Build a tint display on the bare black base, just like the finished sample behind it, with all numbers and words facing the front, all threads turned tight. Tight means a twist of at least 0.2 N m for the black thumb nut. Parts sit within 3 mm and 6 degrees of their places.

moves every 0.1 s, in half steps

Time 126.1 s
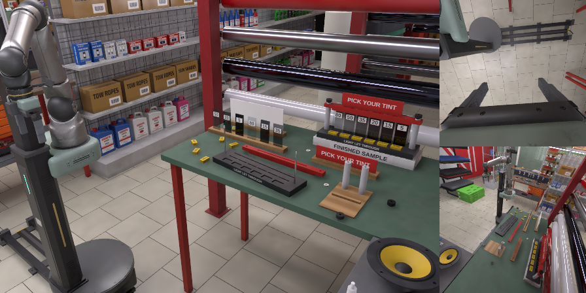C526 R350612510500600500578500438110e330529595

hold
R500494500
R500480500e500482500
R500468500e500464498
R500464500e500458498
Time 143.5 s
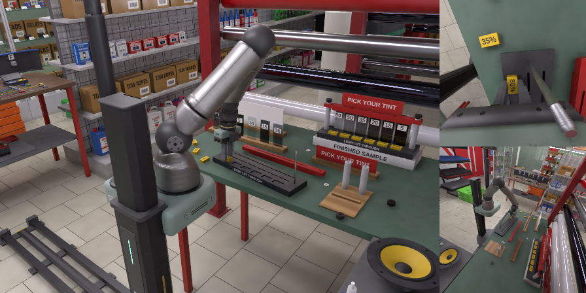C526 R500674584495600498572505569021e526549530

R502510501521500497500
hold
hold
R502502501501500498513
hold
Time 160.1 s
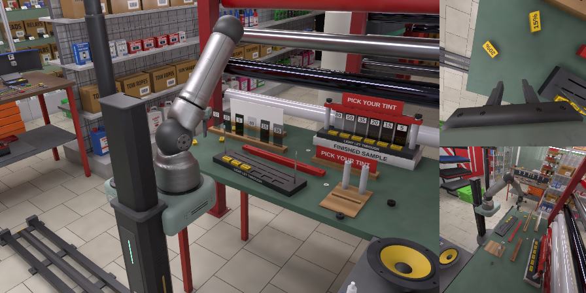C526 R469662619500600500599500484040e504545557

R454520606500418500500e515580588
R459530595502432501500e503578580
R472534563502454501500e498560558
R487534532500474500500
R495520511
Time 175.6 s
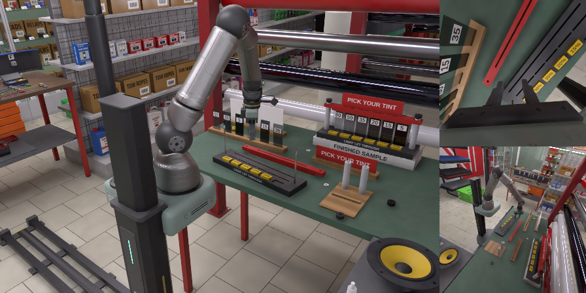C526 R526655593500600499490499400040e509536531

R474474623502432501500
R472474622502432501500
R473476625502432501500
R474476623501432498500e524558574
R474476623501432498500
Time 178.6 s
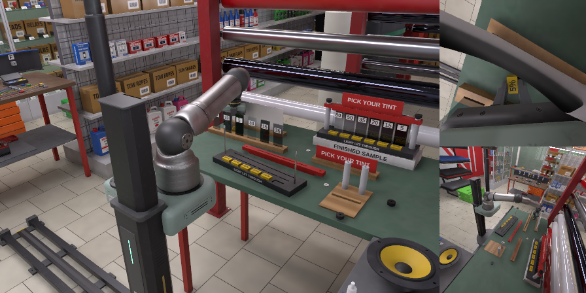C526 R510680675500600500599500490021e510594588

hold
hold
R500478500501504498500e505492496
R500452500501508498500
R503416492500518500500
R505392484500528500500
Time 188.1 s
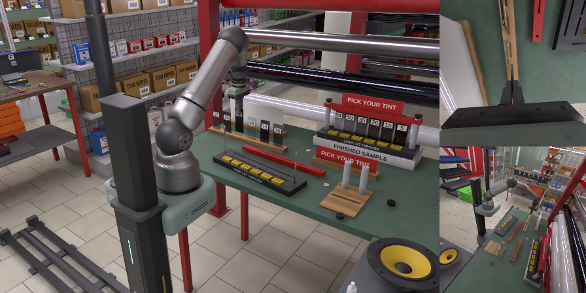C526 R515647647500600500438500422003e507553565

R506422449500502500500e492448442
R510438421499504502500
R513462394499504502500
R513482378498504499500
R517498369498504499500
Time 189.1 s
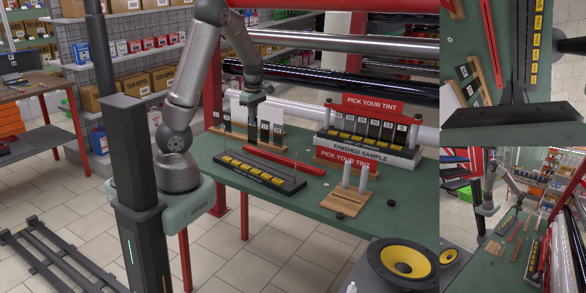C526 R528638585499600500432500426003e492526523

R556512382498506499500
R564512384
R567514386500504500500
R568518389500504500500
R564528396498504499500
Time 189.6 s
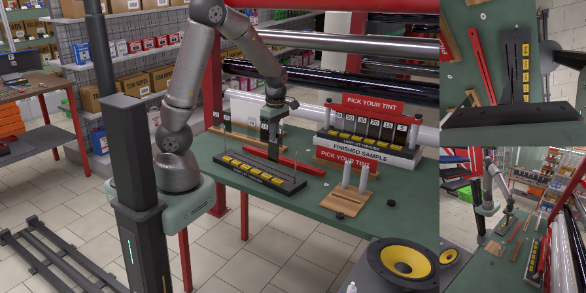C526 R543642557499600501429500429003e490524513

R558538409e540514466
R537542443
R516538475500500500500
R503524495
hold
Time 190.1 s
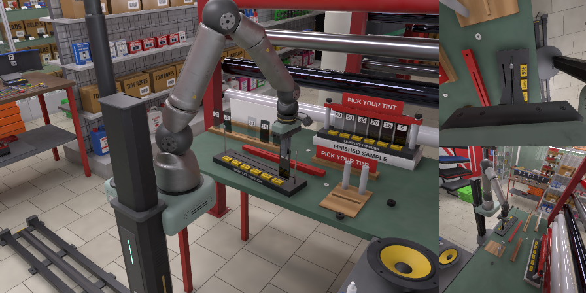C526 R552651543500600500429500430003e499528508

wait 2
R500500500
hold
R500504500
R500508500
R500512500
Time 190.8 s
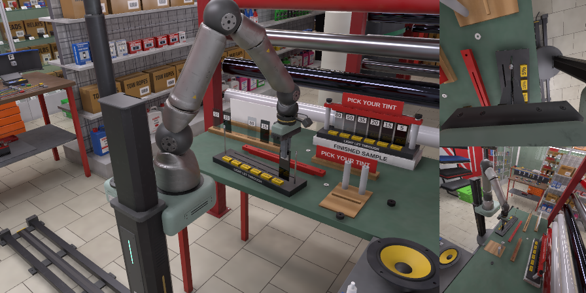C526 R552652543500600500429500430003e500528508

R500516500
R500520500
R500520500
R500512500
hold
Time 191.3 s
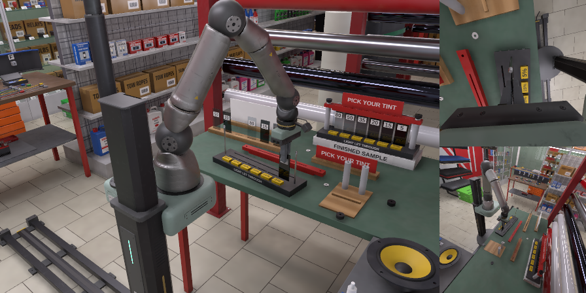C526 R552656543500600500429500430003e503530509

hold
R500500500500500500515
hold
hold
hold
hold
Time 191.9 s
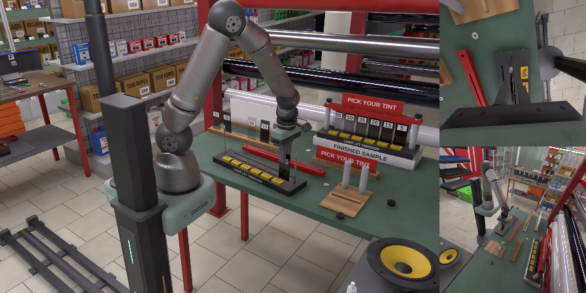C526 R552656543500600500429500430018e503530509

hold
R500480500
R499458502500500500510
R500432507
R500418519
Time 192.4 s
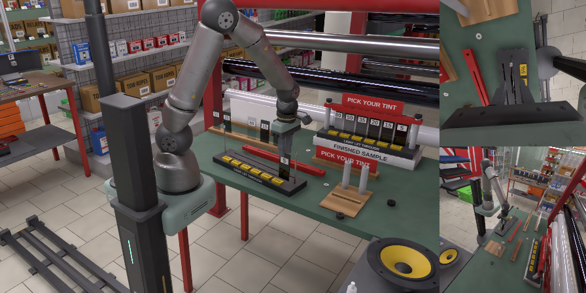C526 R552650543500600500429500430028e496527509

R495426542500498500500
R492444568500496500500
R491470596500496500500
R487490613500496500500e539516525
R487508622500494500500
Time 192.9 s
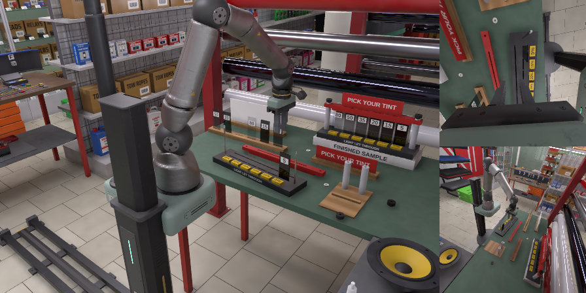C526 R549635565500600500431500428028e494526514

R487518625502494501500
R486522626500494500500
R487524625500494500500
R487524625501494498500
R484524625501494498500
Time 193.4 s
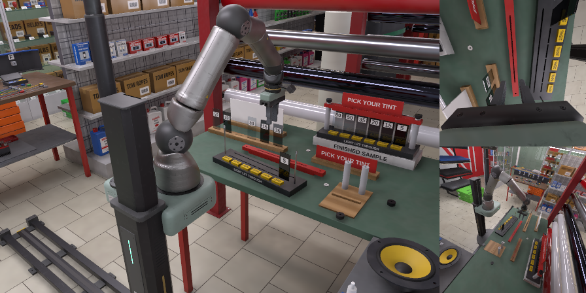C526 R546641599500600499435499424028e509536531

R484524622500494500500e539552577
R488522616e534554574
R492518587503498499500
R493510555
R498504525
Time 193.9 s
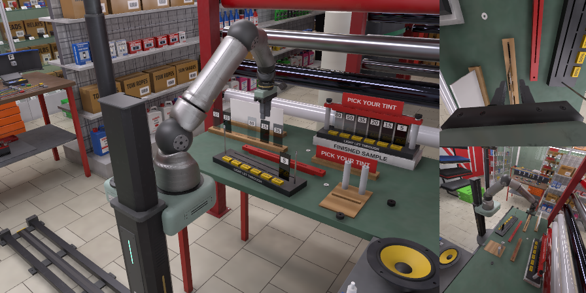C526 R543646625500600500437500422028e516548549

R500502507
R500500500500500500500
hold
R500504500
R501520498
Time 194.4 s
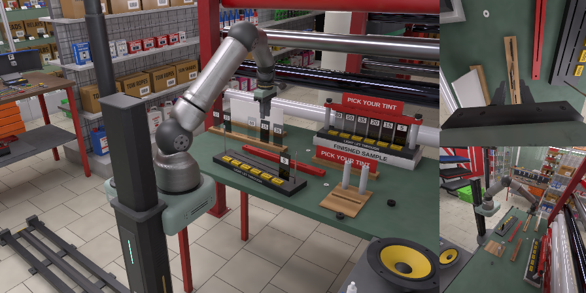C526 R543646626500600500437500422028e516548550

R501540498
R500550500
R497548501
R499530502
hold
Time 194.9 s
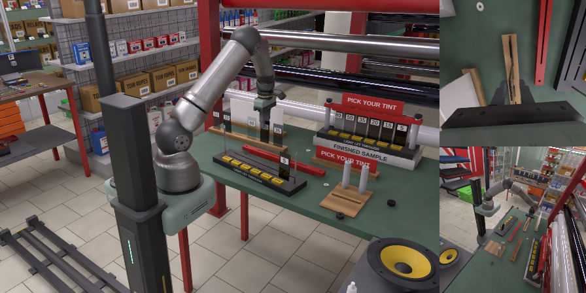C526 R543657626500600500437500422028e518552553

hold
R500500500500500500472
hold
hold
hold
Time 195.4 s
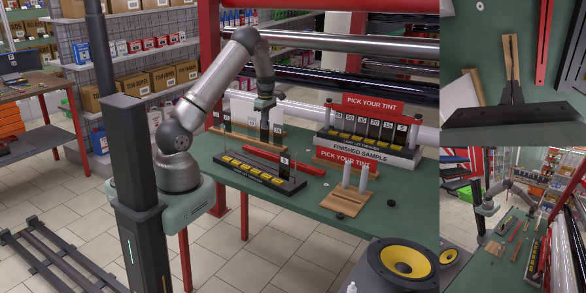C526 R543657626500600500437500422003e518552553

hold
hold
R500482500
R499462497
R500442493e489478476
R501428484e485470467
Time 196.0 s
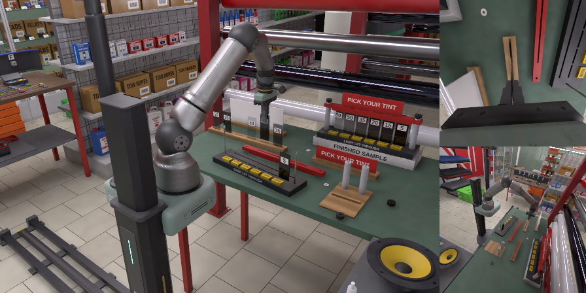C526 R543650626500600500437500422003e516549550

R500430462500502500500
R501442439500504500500
R500464415499504502500
R500484396499506502500
R500502384500506500500
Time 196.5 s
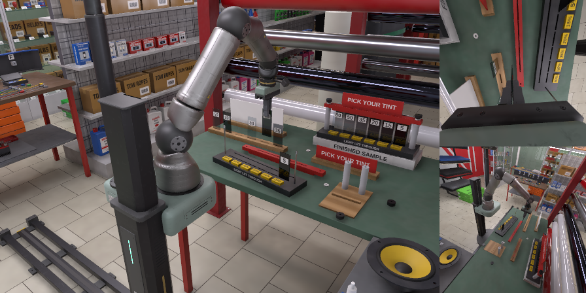C526 R543637604500600500434500425003e508537535

R501512380500506500500e465462433
R501520380499506502500e466470438
R501522380499506502500e463474446
R500522381498506499500e462476452
R500524381498506499500
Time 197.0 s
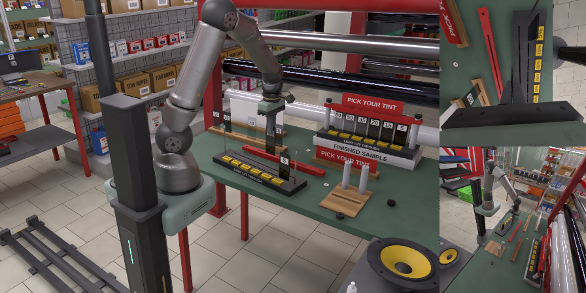C526 R543643571500600500430500428003e498528518

R500528388500506500500
R500532403
R500532436499502502500
R501528472
R500518493
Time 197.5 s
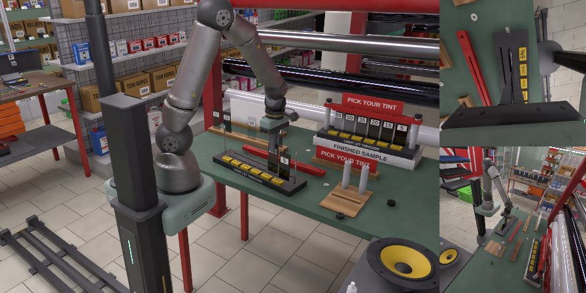C526 R543650553499600500428500430003e495526512

R501506498
R500502500
hold
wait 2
R500502500
R500506500
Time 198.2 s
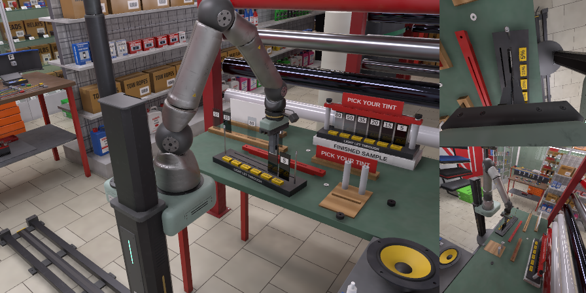C526 R543651553499600500428500430003e496527512

R500512500
R500516500
R500520500
R500520500
R500512500
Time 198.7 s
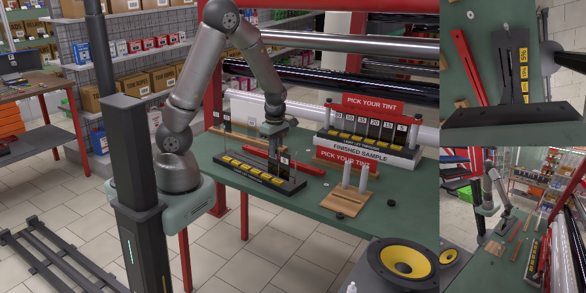C526 R543656552499600500428499430003e500528513

hold
hold
R500500500500500500515
hold
hold
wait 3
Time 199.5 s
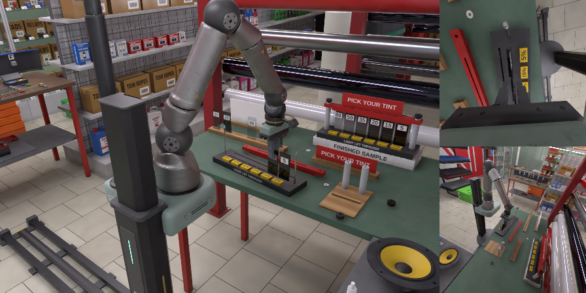C526 R543656553499600500428499430018e500528513

hold
hold
hold
hold
hold
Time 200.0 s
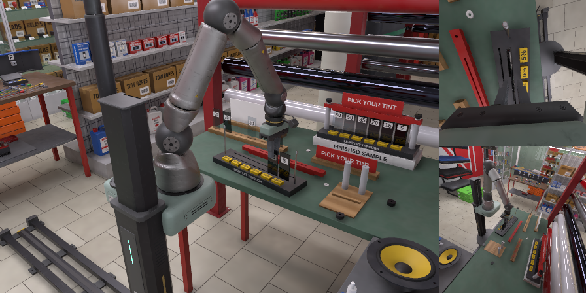C526 R543656553499600500428499430018e500528513

hold
R500482500
R499462502500500500510
R491448513
R482444529
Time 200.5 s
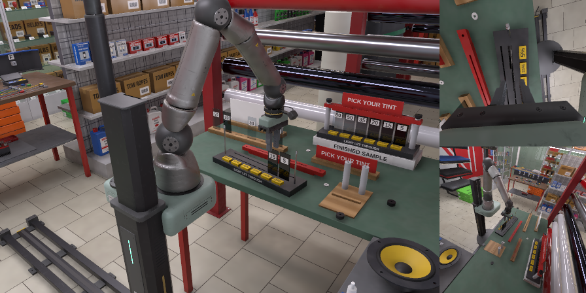C526 R542648555500600500428500430028e494526513

R462456559500498500500e462486511
R444474585500496500500e480494520
R435490598500496500500e496500528
R433498602500496500500e507506533
R433502605e520512539
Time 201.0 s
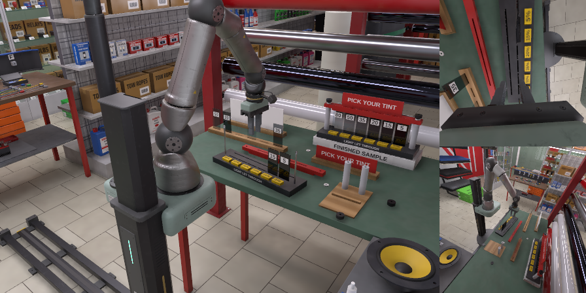C526 R526643579500600500431500428028e489525519

R438504608500496500500
R443504608500494500500
R448506612
R453506615502496501500
R459506616502494501500
